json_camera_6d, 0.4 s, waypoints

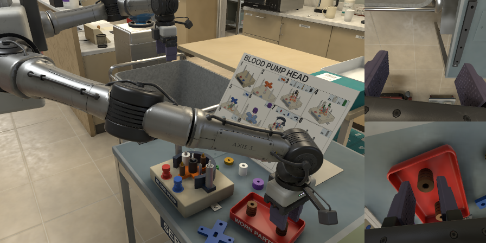R 228 211 670, 1 88 48, -84 27 -46, 33. L -59 -252 1114, 1 88 48, 38 44 -81, 94. Base. Camera 563, -1 -88 -48
{"right": {"position": [0.228, 0.211, 0.670], "rotation": [0.535, 0.400, -0.744, -0.845, 0.265, -0.465], "gripper": 0.033}, "left": {"position": [-0.059, -0.252, 1.114], "rotation": [0.923, -0.191, 0.334, 0.385, 0.440, -0.811], "gripper": 0.094}, "base": [0.000, 0.000, 0.000]}

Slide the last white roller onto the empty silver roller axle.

{"right": {"position": [0.215, 0.167, 0.709], "rotation": [0.535, 0.401, -0.744, -0.845, 0.265, -0.465], "gripper": 0.038}, "left": {"position": [-0.059, -0.252, 1.114], "rotation": [0.923, -0.191, 0.334, 0.385, 0.440, -0.811], "gripper": 0.094}, "base": [0.000, 0.000, 0.000]}
